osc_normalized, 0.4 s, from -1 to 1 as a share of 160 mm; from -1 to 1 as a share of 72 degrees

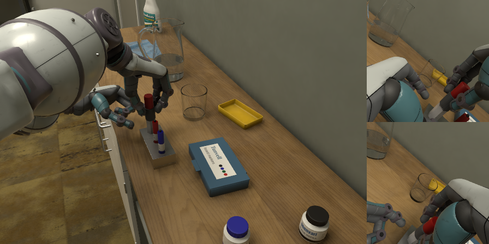R 759 140 120, 0 0 -100, 87 49 0, 20, tips 22 36 153, 35 78 155, 9 76 155. L 716 164 74, 78 -50 -38, -54 -84 1, 27, tips 22 -25 153, 22 -90 154, 8 -54 93. Base. Camera 797 -548 556, 6 81 -58, 100 -9 -2

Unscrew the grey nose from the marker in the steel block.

[0.003, 0.005, -0.001, 0.001, 0.004, -0.365, 0.42, 0.001, -0.045, 0.001, -0.004, 0.050, -0.001, 0.000, 0.061, -0.001, 0.000, 0.000, 0.000, 0.000, 0.000, 0.000, 0.55, 0.000, 0.000, 0.000, 0.000, 0.000, 0.000, 0.000, 0.000, 0.000, 0.000, 0.000, 0.000]
